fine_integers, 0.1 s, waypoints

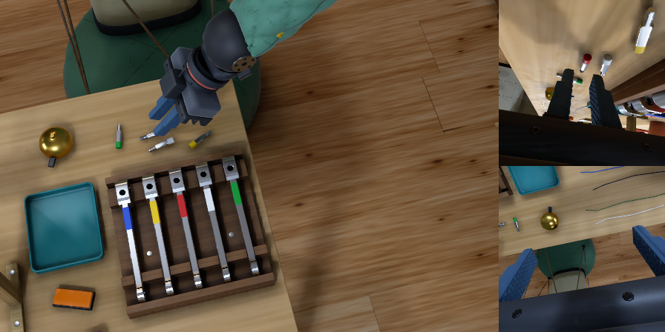R 577 -279 270, 0 0 -100, 0 -100 0, 110. L 559 -2 37, 4 -64 -77, 100 7 0, 20. Camera 1170 48 1071, -43 6 -90, 22 97 -4
57746,-27926,27000,31414,11,-39,11000,55851,-212,3664,17461,18774,-6358,2000

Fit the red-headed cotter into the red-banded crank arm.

57745,-27899,26966,31413,10,-15,11000,56005,27,3545,17384,18796,-6335,2000
